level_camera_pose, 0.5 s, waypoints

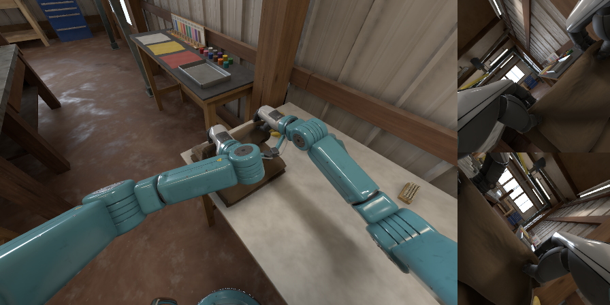R 110 416 512, -17 82 54, -48 -55 68, 2, tips 21 40 124, 20 59 126, 3 55 125. L -40 416 406, -25 87 43, 43 49 -76, 4, tips 13 -39 123, 23 -57 125, 3 -59 125. Base. Head 0 48. Camera 573, 0 74 67, 100 0 0
R528604378483582554452445568002t500500500i500500500m500500500 L490604352475587543543549424004t500500500i500500500m500500500 B500500500 E500500

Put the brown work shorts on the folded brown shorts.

R539620363479582553452444567000t499533483i499475488m501490495 L501620336475586545541552425000t507467483i497522489m502513494
